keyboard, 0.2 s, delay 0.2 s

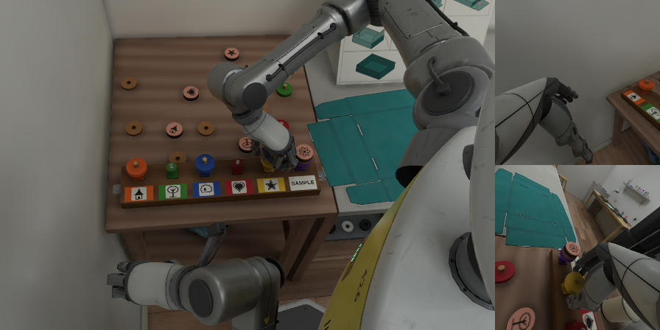R 118 868 542, 0 100 0, 88 0 -47, 48, tips 13 19 134, 25 83 135, 7 83 135, -11 43 71. L -106 792 242, -3 94 35, 100 2 4, 104, tips 9 10 133, 25 -112 135, 6 -113 135, -11 -113 131. Base. Camera 1718, 6 86 51, 100 -7 0

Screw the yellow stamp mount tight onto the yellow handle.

R> x5 thumb 0 4 0 index 0 -3 0 middle 0 -5 0
